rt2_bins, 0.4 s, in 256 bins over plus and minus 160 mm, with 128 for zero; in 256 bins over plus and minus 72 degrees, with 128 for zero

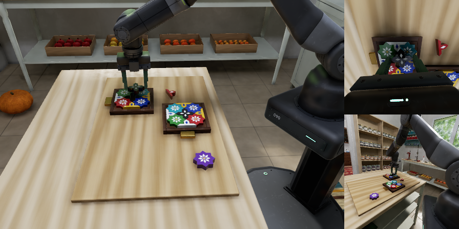R 522 -446 76, 0 -1 -100, -92 38 0, 61. Base. Camera 839 335 566, -42 -68 -60, -86 51 1

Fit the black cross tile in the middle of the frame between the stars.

0 143 137 122 128 129 121 136 128 128 128
